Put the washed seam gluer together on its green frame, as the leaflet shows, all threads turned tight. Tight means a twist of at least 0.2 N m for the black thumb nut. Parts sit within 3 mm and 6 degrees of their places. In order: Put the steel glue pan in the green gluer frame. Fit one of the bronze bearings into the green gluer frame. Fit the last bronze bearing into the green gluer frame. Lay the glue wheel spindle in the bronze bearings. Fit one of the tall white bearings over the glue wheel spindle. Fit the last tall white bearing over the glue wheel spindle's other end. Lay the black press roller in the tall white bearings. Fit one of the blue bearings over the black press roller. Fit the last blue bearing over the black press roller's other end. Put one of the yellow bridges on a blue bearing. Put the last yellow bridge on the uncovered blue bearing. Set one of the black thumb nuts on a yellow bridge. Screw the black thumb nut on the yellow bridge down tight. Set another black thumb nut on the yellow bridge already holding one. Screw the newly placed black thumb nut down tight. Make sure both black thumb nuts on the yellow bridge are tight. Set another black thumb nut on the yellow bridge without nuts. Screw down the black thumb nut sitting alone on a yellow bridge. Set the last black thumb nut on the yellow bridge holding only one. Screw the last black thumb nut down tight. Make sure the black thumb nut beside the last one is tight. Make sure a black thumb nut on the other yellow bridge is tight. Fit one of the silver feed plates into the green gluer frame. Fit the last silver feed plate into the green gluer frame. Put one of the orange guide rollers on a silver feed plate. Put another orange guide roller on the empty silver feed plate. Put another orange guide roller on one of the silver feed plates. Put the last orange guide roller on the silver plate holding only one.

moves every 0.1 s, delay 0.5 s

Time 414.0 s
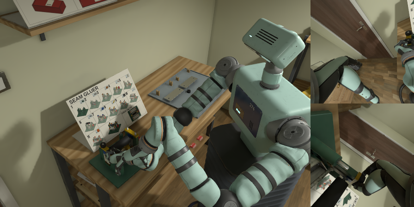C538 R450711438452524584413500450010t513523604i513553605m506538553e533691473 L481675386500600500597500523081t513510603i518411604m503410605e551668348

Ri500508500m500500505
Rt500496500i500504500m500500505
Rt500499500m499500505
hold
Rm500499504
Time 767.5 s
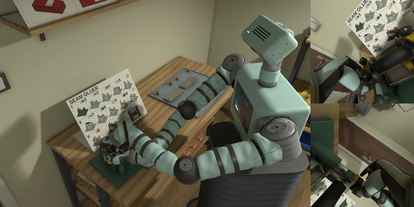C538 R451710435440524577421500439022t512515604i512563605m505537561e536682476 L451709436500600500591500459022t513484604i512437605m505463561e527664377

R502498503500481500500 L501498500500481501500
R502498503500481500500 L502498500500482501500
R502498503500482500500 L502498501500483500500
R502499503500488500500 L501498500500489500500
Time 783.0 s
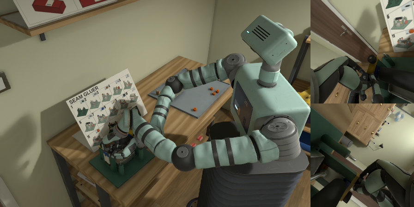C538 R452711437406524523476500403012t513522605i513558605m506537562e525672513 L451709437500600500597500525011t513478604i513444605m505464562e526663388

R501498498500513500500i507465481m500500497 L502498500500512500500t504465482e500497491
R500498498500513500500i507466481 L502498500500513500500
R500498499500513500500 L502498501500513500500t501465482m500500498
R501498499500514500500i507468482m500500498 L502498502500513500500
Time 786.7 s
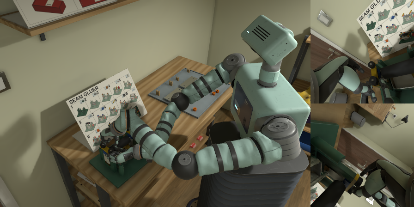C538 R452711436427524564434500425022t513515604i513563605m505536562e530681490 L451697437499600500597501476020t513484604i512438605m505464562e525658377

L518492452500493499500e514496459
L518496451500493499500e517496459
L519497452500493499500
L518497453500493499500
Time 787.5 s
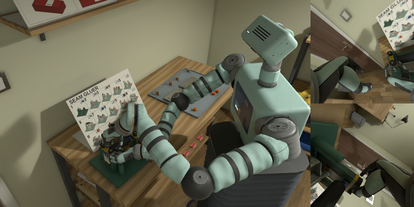C538 R452711436427524564434500425022t513515604i513563605m506536562e530681490 L461676407499600500600501491020t513484604i512438605m505464562e534648347

L507498483500497500500
L505498490
L503499496499499499500
hold
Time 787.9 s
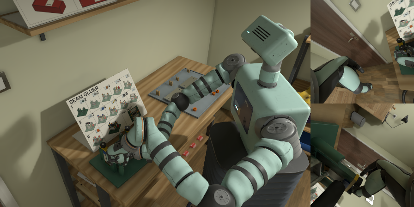C538 R452711435427524564434500425022t513515604i513563605m506536562e530681490 L467675390500600500600500499020t513484604i512438605m505464562e541647337

L501498501
hold
R501496502
R500490503499500500500
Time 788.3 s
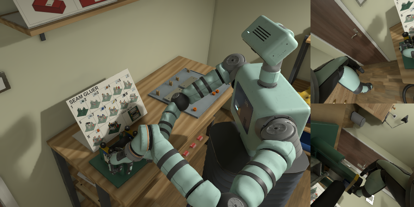C538 R452711436427524564434500425022t513515604i513563605m506536562e530681490 L471675382500600500600500504020t513484604i512438605m505464562e547646331

R499485503498500498500
R499483503495500495500
R500484502493500493500
R501485502492500491500
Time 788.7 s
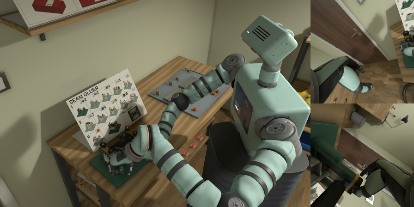C538 R452710436427524564434500425022t513515604i513563605m506536562e530681490 L471675381500600500600500504020t513484604i512438605m505464562e547646331

R501486502491500490500
R501488501491500490500
R501490501492500491500
R500491502493501493500
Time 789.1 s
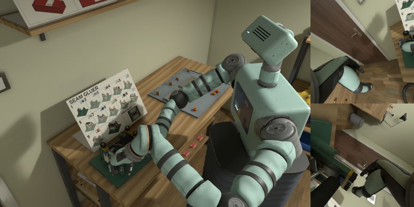C538 R451704436429534562434500425022t513515604i513563605m506536562e529679493 L471675381500600500600500504020t513484604i512438605m505464562e546646331

R500492502494501494500
R501494501496500496500
R501496501498500498500
R501497501499500499500
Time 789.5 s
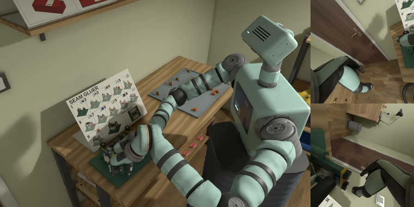C538 R452700436436552557434500425022t513515604i513563605m506536562e527677495 L471675381500600500600500504020t513484604i512438605m505464562e546646331

hold
hold
hold
Rt500498500i500503500m500500502
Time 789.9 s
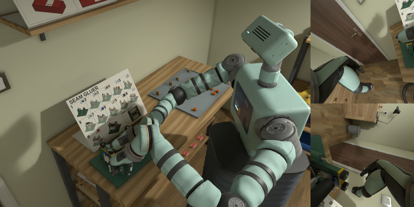C538 R451698436440559554433500425022t513515604i513563605m506536562e527676496 L471675381500600500600500504020t513484604i512438605m505464562e546646331

Rt500491501i502510501m499502515
Rt500482501i504518501m498517533
Rt500478499i505518499m499538538
Rt500483498i505515498m501546527
Rm502536510
Rm501520501
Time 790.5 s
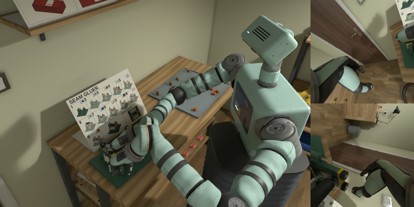C538 R451698436440560553433500425026t513513605i513567606m505536567e527676496 L471675381500600500600500504020t513484604i512438605m505464562e547646331

hold
Rm500504499
R501498504 B500500502
R501498507500501500500 B500500504
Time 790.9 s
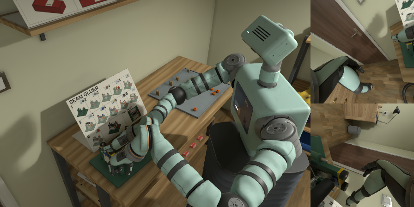C538 R451698436440560553433500425080t513491604i519588605m505581607e527676496 L471675381500600500600500504020t513484604i512438605m505464562e547646331

R501499510500502500500e499498506 B500500508
R501499513500502500500 B500500512
R500498516500503500500 B500500514
R500498519500503500500 B500500516
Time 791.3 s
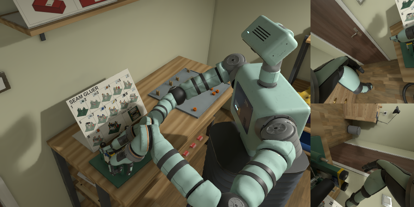C538 R451698436440560553434500425080t512490603i520589604m505590605e526676496 L471675381500600500600500505020t513484604i512438605m505464562e547646331

R500498521500504500500 B500500519
R500499523500504500500 B500500521
R500499523500504500500 B500500521
R500498523500504500500 B500500521
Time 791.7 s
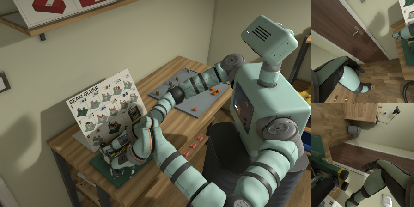C538 R451698436440560553433500425080t512490603i520589604m505590605e525677497 L473675377500600500600500508020t513484604i512438605m505464562e551646329

R500498523500505500500 B500500521
R500498521500504500500 B500500519
R500499519500503500500 B500500517
R500499517500503500500e500500510 B500500515
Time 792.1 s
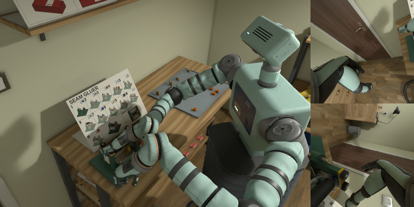C538 R451698436440560553434500425080t512490603i520589604m505590605e522679498 L478675369500600500599500514020t513484604i512438605m505464562e558646326

R500498514500503500500e499499507 B500500513
R500498510e500500505 B500500510
R501499506500501501500e500500502 B500500506
R501498504
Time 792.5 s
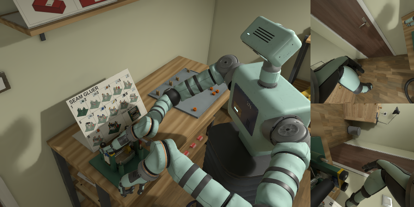C538 R452698436440560553434500425080t512490603i520589604m505590605e520681498 L482675361500600500598500520020t513484604i512438605m505464562e565646323

hold
hold
hold
hold
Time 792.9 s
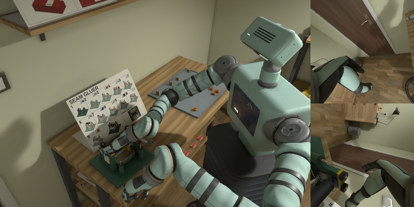C538 R452698435439560553434500425080t512490603i520589604m505590605e518681498 L485675357500600500597500523020t513484604i512438605m505464562e569646322

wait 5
R501490502
R502482504t500507501i500495501m500497500
R506479514498503499500t500509501i500493501m500495500
R511480525497507497500i500493501m500495500
R516486537496510496500i501496500m500495500
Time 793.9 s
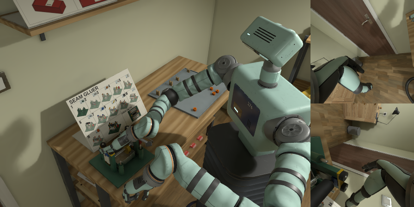C538 R452698436439560553434500425080t512490603i520589604m505590605e518681499 L485675357500600500597500523020t513484604i512438605m505464562e569646322

R519494547495512495500m500495500
R520498552494513495500t500502500i500501500m500499500e515519523
R521499552494514495500t500501500i500499500m500497500e517519522
R521499552494514495500i500499500
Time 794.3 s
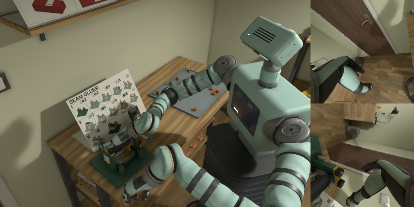C538 R453692438441561553433499426077t513495604i519584605m505587605e518681500 L485675357500600500597500523020t513484604i512438605m505464562e569646322

R522500551494514495500t500499500
R522503551494515496500
R523505551494515496500
R524507550493514496500e527518515
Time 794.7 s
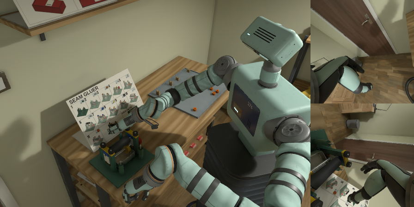C538 R460689457454569556422499438069t513499604i520581605m505582605e523688509 L485675357500600500597500523020t513484604i512438605m505464562e569646322

R524508550493514497500
R524510550493514498500
R524512549493514498500
R525513548493514498500
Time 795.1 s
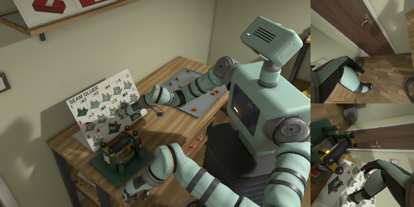C538 R470690479471577556411499455068t513499604i520579605m505580605e533697517 L485675357500600500597500523020t513484604i512438605m505464562e569646322

R526515547492514498500e535508521
R526516546492514499500e538505524
R526517546493514499500e540502522
R526518546493514499500
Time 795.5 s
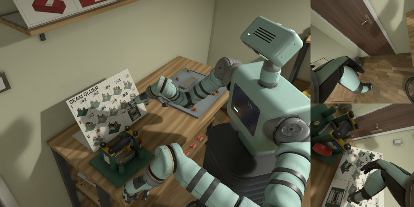C538 R482695504487586550403499476068t513499604i520579605m505580605e550706527 L485675357500600500597500523020t513484604i512438605m505464562e569646322

R526518546492513500500
R526517546493513501500
R526517545493513501500
R526518545493513502500
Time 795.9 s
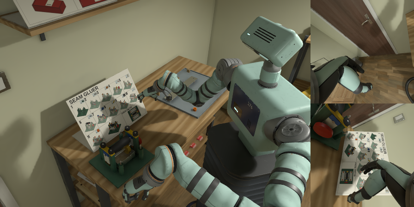C538 R493703524498591540400499497068t513499604i520579605m505580605e568709537 L485675357500600500597500523020t513484604i512438605m505464562e569646322

R526517545493513502500
R526517545493513502500
R526518545493513503500
R527518545493514503500
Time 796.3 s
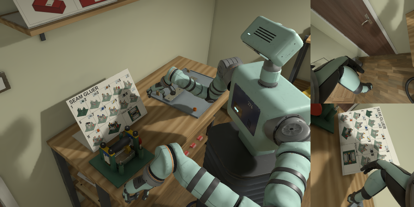C538 R505711544505596529402500517068t513499604i520579605m505580605e588708544 L485675357500600500597500523020t513484604i512438605m505464562e569646322

R527518544494513503500
R525516542495512504500
R523515538495512504500
R519515531495510503500
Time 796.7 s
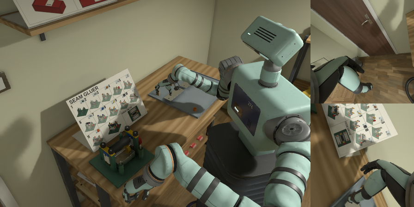C538 R516720564506599516407500537068t513499604i520579605m505580605e604705545 L485675357500600500597500523020t513484604i512438605m505464562e569646322

R515514524497507502500
R509513513499504502500
R504511505
R502506500
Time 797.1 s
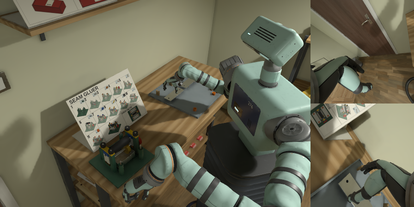C538 R527728583503600504416500554068t513499604i520579605m505580605e612704543 L485675357500600500597500523020t513484604i512438605m505464562e569646322

hold
hold
hold
hold
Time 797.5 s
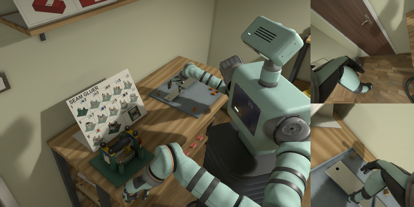C538 R532734592500600500421500562068t513499604i520579605m505580605e613704543 L485675357500600500597500523020t513484604i512438605m505464562e569646322

hold
R500498500
hold
hold
R501498499
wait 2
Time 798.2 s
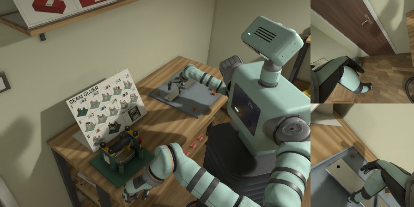C538 R532736592500600500421500562068t513499604i520579605m505580605e613704542 L485675357500600500597500523020t513484604i512438605m505464562e569646322

R500505499
R500511499
R500512499e497505494
R501510499e497505494
R501505500
